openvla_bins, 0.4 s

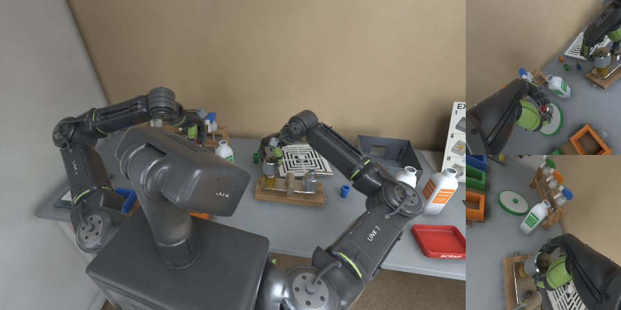R 134 24 874, 6 79 62, -63 -45 63, 45, tips 15 15 124, 24 76 125, 7 76 125, -10 41 57, -21 40 52. L -115 -34 808, 6 79 61, -36 58 -73, 17, tips 15 -28 125, 25 -60 125, 6 -61 125, -10 -43 56, -22 -41 51. Base. Camera 716, -5 -79 -61

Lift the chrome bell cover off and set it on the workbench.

107 146 102 128 128 128 82 128 128 128 128 128 128 128 128 128 128 129 127 128 129 127 128 128 128 128 128 128 7 128 128 128 128 128 128 128 128 128 128 128 128 128 128 128 128 128 128
